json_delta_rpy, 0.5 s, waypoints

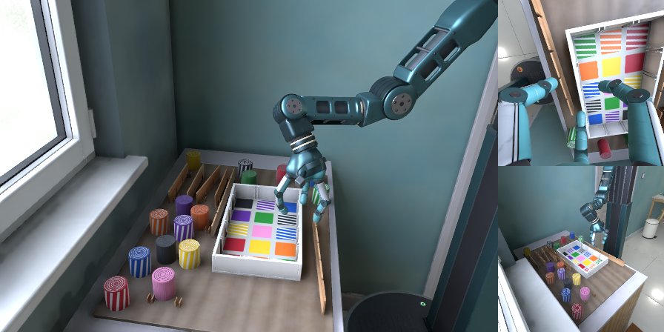R 494 185 148, 3 0 -100, 72 -69 2, 70, tips 0 -50 153, 35 20 153, -35 20 153. Base. Camera 603 1048 707, 2 -89 -46, -100 -4 3

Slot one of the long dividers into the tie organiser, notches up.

{"arm": {"position": {"x": -52.2, "y": 44.0, "z": 2.4}, "rotation": {"roll": 0.6, "pitch": -0.2, "yaw": -16.9}, "grip": 0.23, "thumb": {"thumb_x": 0.0, "thumb_y": 24.2, "thumb_z": -0.9}, "index": {"index_x": -13.9, "index_y": -7.7, "index_z": -0.9}, "middle": {"middle_x": 13.9, "middle_y": -7.7, "middle_z": -0.9}}}
